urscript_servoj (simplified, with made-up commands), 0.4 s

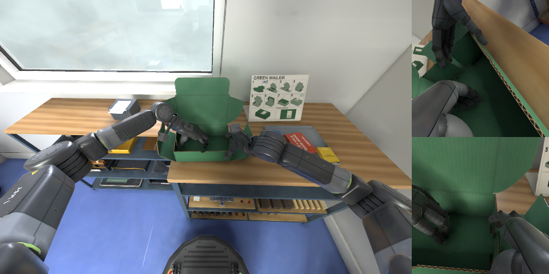R joints 54 44 -58 123 38 -73 92, 472 -79 55, 3 53 -84, 97 -21 -10, 92, tips 3 24 126, 23 130 108, 3 132 107, -12 131 104, -31 125 83. L joints 74 31 -74 81 96 -63 -48, 527 57 18, 5 -1 -100, -1 100 -1, 89, tips 15 5 124, 21 -98 125, 4 -99 125, -12 -99 122, -28 -99 105. Torso joints 232. Base. Head 0 42. Camera 124 0 519, 68 0 -74, 0 -100 0
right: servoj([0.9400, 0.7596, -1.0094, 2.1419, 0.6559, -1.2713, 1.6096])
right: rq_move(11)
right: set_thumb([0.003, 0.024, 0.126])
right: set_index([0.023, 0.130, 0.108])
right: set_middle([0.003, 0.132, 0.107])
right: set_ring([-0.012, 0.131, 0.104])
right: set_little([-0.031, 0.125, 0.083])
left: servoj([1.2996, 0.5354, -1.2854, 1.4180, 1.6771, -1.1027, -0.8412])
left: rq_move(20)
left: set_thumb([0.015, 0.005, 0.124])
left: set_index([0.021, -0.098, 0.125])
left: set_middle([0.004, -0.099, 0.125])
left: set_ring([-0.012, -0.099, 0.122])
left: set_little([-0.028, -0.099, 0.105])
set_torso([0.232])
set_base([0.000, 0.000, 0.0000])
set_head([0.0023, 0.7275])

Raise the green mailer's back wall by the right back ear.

right: servoj([0.9339, 0.7567, -1.0099, 2.1287, 0.6649, -1.2621, 1.6091])
right: rq_move(52)
right: set_thumb([0.004, 0.026, 0.126])
right: set_index([0.014, 0.137, 0.101])
right: set_middle([0.011, 0.116, 0.114])
left: servoj([1.3360, 0.5531, -1.2612, 1.4616, 1.6819, -1.1341, -0.7825])
left: set_little([-0.028, -0.099, 0.106])
set_base([0.000, 0.000, 0.0003])
